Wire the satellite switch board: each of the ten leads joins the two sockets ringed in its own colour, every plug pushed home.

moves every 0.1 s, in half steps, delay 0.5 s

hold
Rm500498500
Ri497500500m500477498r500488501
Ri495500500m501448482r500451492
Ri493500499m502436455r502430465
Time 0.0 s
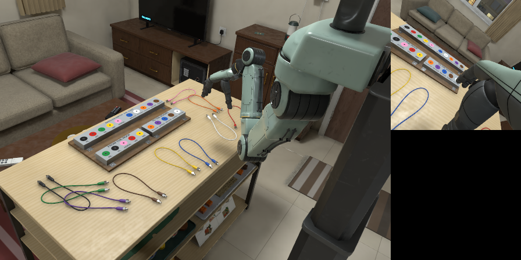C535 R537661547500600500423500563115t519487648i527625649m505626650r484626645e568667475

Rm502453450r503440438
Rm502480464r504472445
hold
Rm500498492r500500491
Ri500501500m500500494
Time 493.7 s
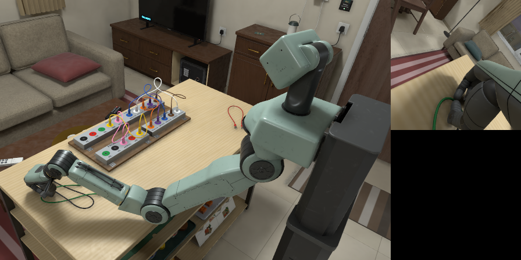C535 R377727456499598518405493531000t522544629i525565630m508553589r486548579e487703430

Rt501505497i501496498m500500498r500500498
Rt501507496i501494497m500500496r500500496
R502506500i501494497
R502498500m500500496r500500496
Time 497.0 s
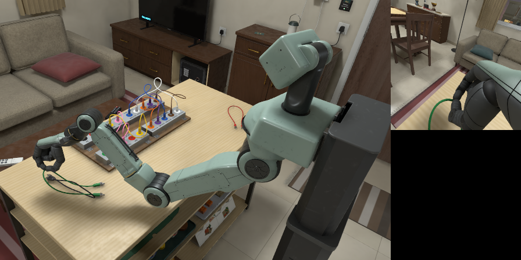C535 R385694455481591464407495537000t522546630i525563631m509554576r486551568e488700446

Rm500499503r500498503
Rm500500503
R502498500
R516486503498500500500r500500501
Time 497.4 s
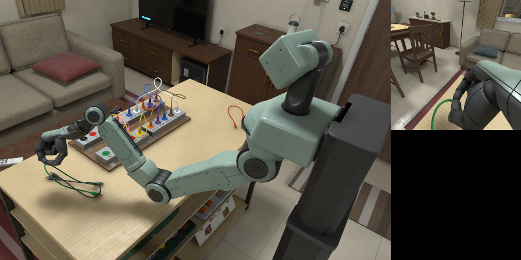C535 R387688455477585452408497538000t522546630i525563631m509554576r486552568e489699449

R532472506
R544462508
R549458511498500500500
R552456509t500505497i500496498m500500499r500500499
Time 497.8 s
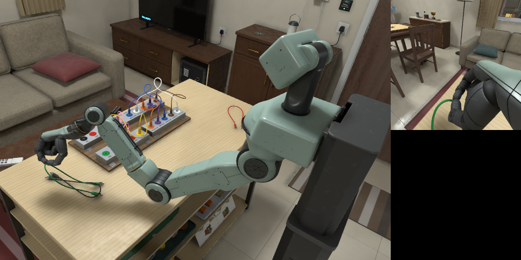C535 R387688455478585452408497538000t522546630i526563631m509553579r486550571e489699449

R550458509498500500500t501506497m500500498r500501498
R544462508i501495497m500500497r500501497
R536468506498498500500t501507496m500500497
R522482505t501508496i501494497r500501498
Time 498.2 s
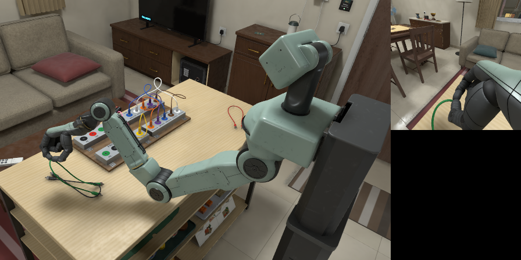C535 R393683456477585452408497539000t522546630i526563631m509553581r486550572e490700451

Rt501507496i501495497m500501498
Rt501506497
Rt501504498i501497499m499500500
Rm500499502r500499502
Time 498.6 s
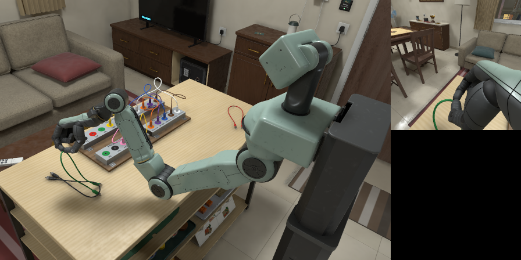C535 R404674458476584451408497539000t522546630i525563631m509554579r486551570e491699455

Rm500499503r500499503
Ri500497498m500499503r500499503
Rr500499502
Rm500500502
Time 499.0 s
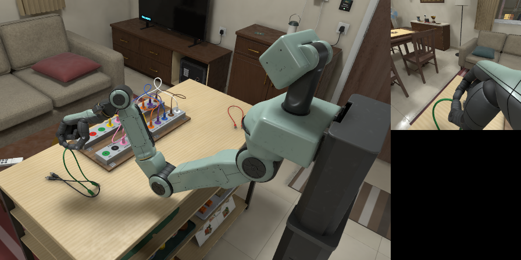C535 R406672458477584450408497538000t522546630i526563631m509554576r486552568e491698456

hold
R500498500
R500490500e498490500
R500476500e500476500
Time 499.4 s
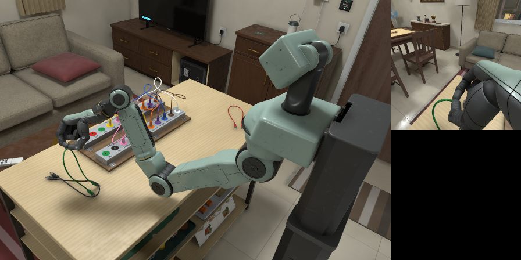C535 R406672458477584450408497538000t522546630i526563631m508553579r486551571e491698456

R500460500e498462500
R500448500e496454502
R500448500e496452502
R500454500e498454500
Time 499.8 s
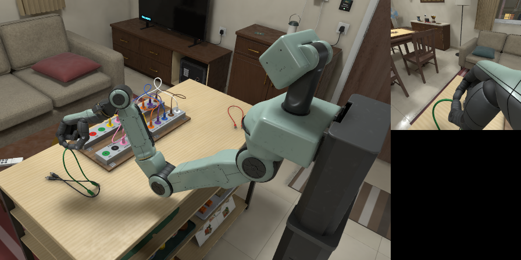C535 R406671458477584450408497538000t522546630i525563631m508553581r486550571e491698456

R500458500e500458500
R502460500e500460500
R502462500e502462498
R500462500e502462498
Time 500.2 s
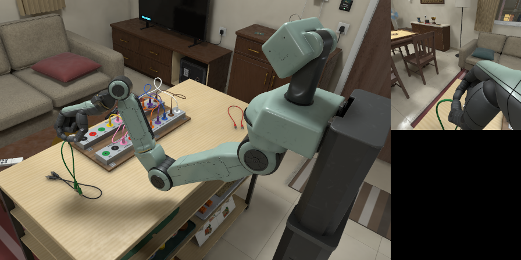C535 R406662458477584450408497538000t522546630i525563631m508553581r486550571e491691457

R500466500e504464498
R500478500e506476496
hold
R500500500
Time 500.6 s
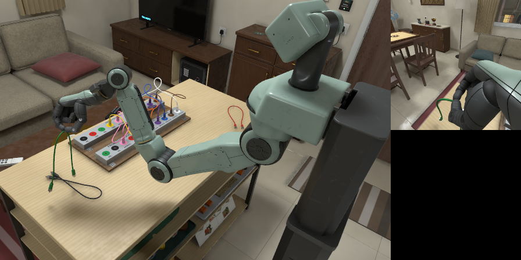C535 R406652458477584450408497538000t522546630i525563631m508553581r486550571e490681457

hold
hold
hold
hold
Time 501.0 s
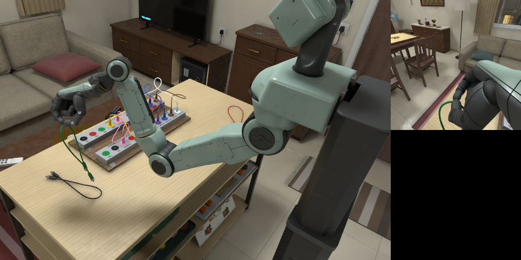C535 R406647458477584450408497538000t522546629i525563631m508553581r486550571e491673456

hold
hold
hold
hold
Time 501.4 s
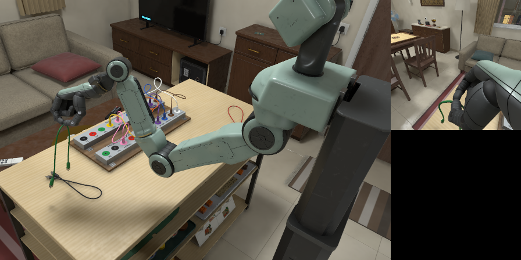C535 R406647458477584450408497538000t522546629i525563631m508553581r486550571e491673456

hold
hold
hold
hold
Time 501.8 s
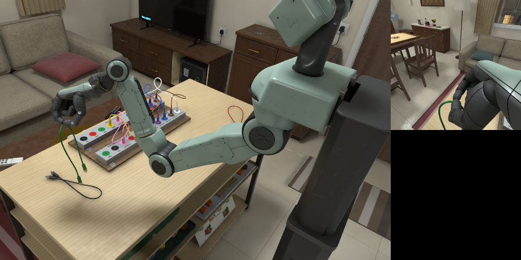C535 R406647458477584450408497538000t522546629i525563631m508553581r486550571e491673456

hold
hold
hold
hold
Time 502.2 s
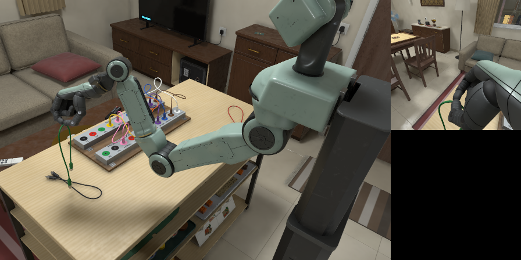C535 R406647458477584450408497538000t522546629i525563631m508553581r486550571e491673456

hold
hold
hold
hold
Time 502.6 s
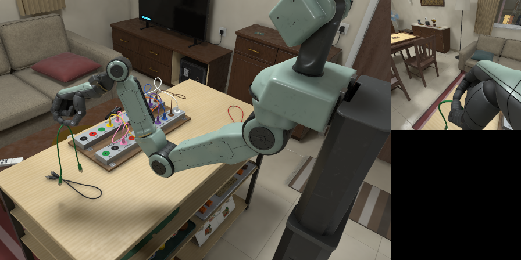C535 R406647458477584450408497538000t522546629i525563631m508553581r486550571e491673456

hold
hold
hold
hold
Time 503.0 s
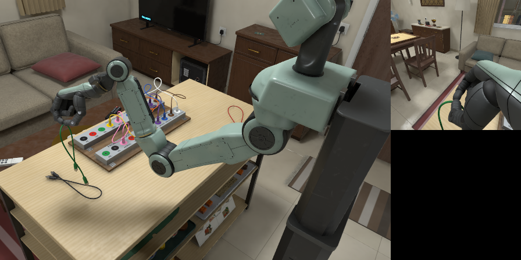C535 R406647458477584450408497538000t522546629i525563631m508553581r486550571e491673456

hold
hold
hold
hold
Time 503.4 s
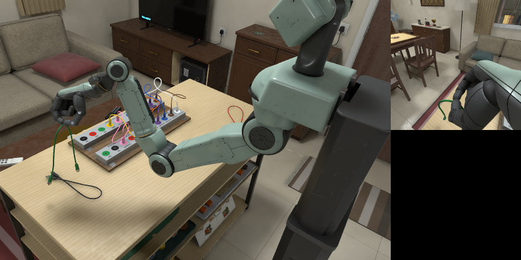C535 R406647458477584450408497538000t522546629i525563631m508553581r486550571e491673456

hold
hold
hold
hold
